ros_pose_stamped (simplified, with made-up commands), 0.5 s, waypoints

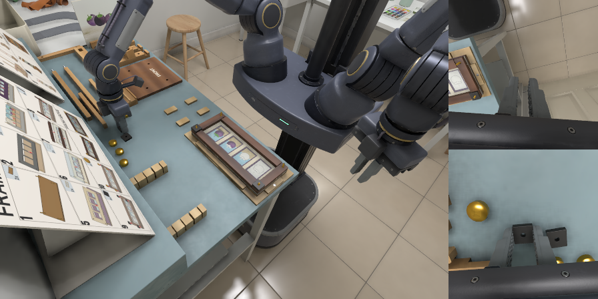R 561 -298 14, 0 0 -100, 1 100 0, 25. L 305 329 215, 1 0 -100, 35 94 0, 13. Base. Camera 742 344 634, -47 -44 -77, -74 67 7
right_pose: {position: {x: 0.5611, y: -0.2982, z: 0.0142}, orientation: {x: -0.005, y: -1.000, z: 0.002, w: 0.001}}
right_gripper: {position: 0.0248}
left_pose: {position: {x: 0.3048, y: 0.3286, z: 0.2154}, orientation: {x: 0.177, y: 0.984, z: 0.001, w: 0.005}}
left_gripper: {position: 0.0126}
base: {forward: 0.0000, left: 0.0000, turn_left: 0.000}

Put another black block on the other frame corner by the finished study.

right_pose: {position: {x: 0.5607, y: -0.2980, z: 0.0502}, orientation: {x: -0.005, y: -1.000, z: 0.001, w: 0.001}}
right_gripper: {position: 0.0139}
base: {forward: 0.0002, left: 0.0000, turn_left: 0.000}
